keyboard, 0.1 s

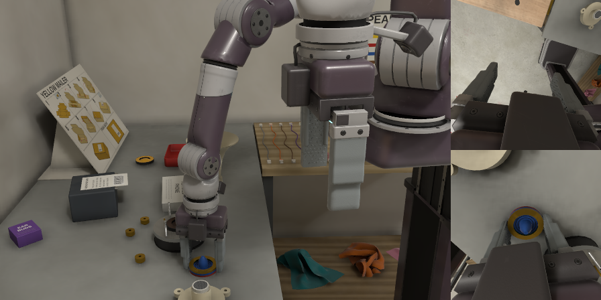R -61 566 839, -1 100 -1, -98 -1 19, 57. L 99 204 455, 1 100 0, -9 0 100, 94. Base. Camera 1399, -1 36 93, 100 3 0

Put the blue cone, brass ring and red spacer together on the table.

R> z11
